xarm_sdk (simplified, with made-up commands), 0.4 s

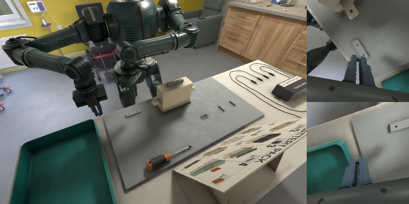R 403 -336 133, 1 -1 -100, 7 100 0, 8. L 377 -162 138, 1 1 -100, 70 -72 0, 8. Base. Camera 865 -293 571, -65 30 -70, 45 89 -3
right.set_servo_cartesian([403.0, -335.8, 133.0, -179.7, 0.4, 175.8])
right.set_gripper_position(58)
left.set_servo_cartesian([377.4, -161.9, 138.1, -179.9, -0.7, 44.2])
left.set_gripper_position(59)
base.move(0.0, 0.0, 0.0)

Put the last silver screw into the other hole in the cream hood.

right.set_servo_cartesian([404.1, -319.7, 132.9, -179.7, 0.4, 179.8])
right.set_gripper_position(0)
left.set_servo_cartesian([379.4, -146.6, 230.2, -179.9, -0.7, 46.6])
left.set_gripper_position(2)
base.move(-0.1, -0.1, 0.0)
